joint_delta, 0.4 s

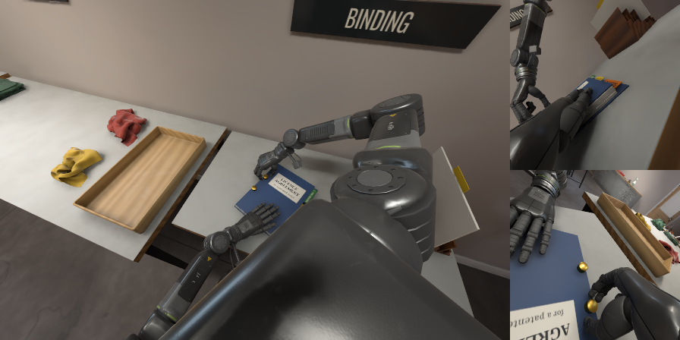R joints 55 77 -94 92 127 -31 -78, 352 -384 815, 0 0 -100, 51 86 0, 30, tips 14 25 124, 24 70 125, 7 70 125, -9 40 64, -21 39 56. L joints 18 3 -72 75 -105 30 114, 207 -227 742, -3 -45 -89, 8 89 -45, 28, tips 50 -106 74, 27 -143 97, 4 -153 102, -18 -145 97, -40 -123 85. Torso joints 373. Base. Head -41 53. Camera 45 -50 1457, 46 -39 -80, -65 -76 0

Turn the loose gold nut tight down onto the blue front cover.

R503503501502498497503501t502497500i500501500m500502500r499500502l500500503 L507496488488424514574485t501501501i499514513m497516515r501505506l500501500 B500500500 E501500
